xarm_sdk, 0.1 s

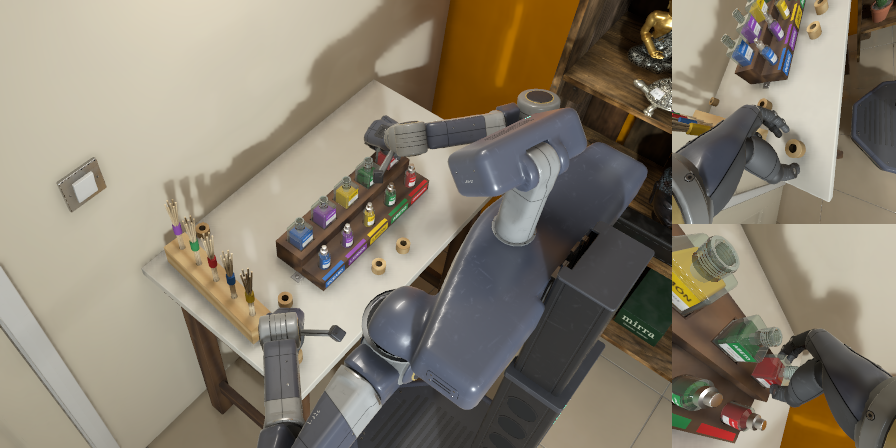R 480 -305 102, 0 -49 -87, 100 0 0, 39, tips 15 19 124, 24 73 125, 6 73 125, -10 43 56, -22 42 51. L 317 217 48, -9 11 -99, -63 77 14, 52, tips 15 -13 125, 24 -80 126, 6 -80 125, -10 -40 66, -22 -39 59. Base. Camera -169 692 1382, 38 -47 -80, -77 -64 1
right.set_servo_cartesian([480.4, -305.2, 102.4, -179.7, 29.3, 90.2])
right.set_gripper_position(349)
right.move_thumb(15.0, 18.7, 124.2)
right.move_index(23.7, 73.0, 125.4)
right.move_middle(6.5, 73.1, 125.1)
right.move_ring(-10.0, 42.9, 55.9)
right.move_little(-21.9, 41.6, 50.9)
left.set_servo_cartesian([316.8, 216.8, 47.9, 171.8, 0.1, -140.7])
left.set_gripper_position(457)
left.move_thumb(14.9, -13.3, 124.6)
left.move_index(23.8, -80.2, 125.8)
left.move_middle(6.2, -79.8, 125.3)
left.move_ring(-9.6, -40.5, 66.1)
left.move_little(-21.7, -39.4, 59.2)
base.move(0.0, 0.0, 0.0)

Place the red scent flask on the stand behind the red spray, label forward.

right.set_servo_cartesian([480.1, -305.4, 102.0, -179.6, 29.3, 90.3])
right.set_gripper_position(362)
right.move_thumb(15.0, 17.0, 124.2)
right.move_index(23.7, 74.6, 125.4)
right.move_middle(6.5, 74.6, 125.1)
right.move_ring(-10.3, 42.3, 56.2)
right.move_little(-21.4, 41.2, 51.2)
left.set_servo_cartesian([316.8, 216.4, 33.8, 172.3, -0.1, -140.3])
left.set_gripper_position(264)
left.move_thumb(14.9, -25.0, 124.7)
left.move_index(23.8, -67.8, 125.9)
left.move_middle(6.3, -67.3, 125.3)
left.move_ring(-9.7, -40.5, 65.6)
left.move_little(-21.6, -39.4, 59.3)
base.move(-0.2, 0.1, 0.0)
